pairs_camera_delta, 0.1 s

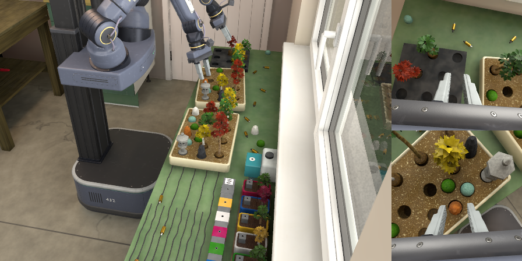R 40 -246 1691, 25 89 39, -67 45 -60, 37. L 160 -453 1855, 49 73 48, -10 60 -80, 21. Base. Camera 917, 1 -80 -60

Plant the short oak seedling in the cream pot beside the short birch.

R: position x=+4 y=-18 z=-50 rotation rx=-0.6 ry=+2.7 rz=+1.4 grip=+6 | L: position x=+6 y=+5 z=+16 rotation rx=-0.5 ry=-1.7 rz=-9.4 | base forward=+0 left=+0 turn_left=+0.0
